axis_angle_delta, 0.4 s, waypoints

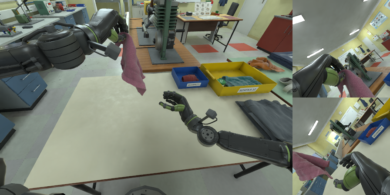R 482 -2 162, 22 97 4, 98 -22 2, 50, tips 15 14 124, 21 80 125, 4 79 125, -12 80 122, -28 82 109. L 523 170 407, 80 -16 -57, -56 12 -82, 2, tips 17 -44 121, 21 -61 125, 4 -61 125, -12 -56 121, -27 -58 109. Base. Head 10 44. Camera 103 14 528, 71 12 -70, 17 -98 0

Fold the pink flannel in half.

right position: -1.1 3.6 -1.2; rotation: 0.57 -0.09 -0.82 12.9; gripper: 4.4; thumb: 0.0 0.4 0.0; index: 0.0 -0.3 0.0; middle: 0.0 -0.2 0.0; ring: 0.0 -0.3 0.0; little: 0.0 -0.3 0.0
left position: 0.0 0.0 0.0; gripper: 0.0; thumb: -0.1 -0.8 -0.4; index: 0.0 1.0 -0.3; middle: 0.0 0.4 -0.2; ring: 0.0 0.0 0.0; little: 0.0 0.0 0.0
base: 0.0 0.0 0.0
head: 0.1 0.0
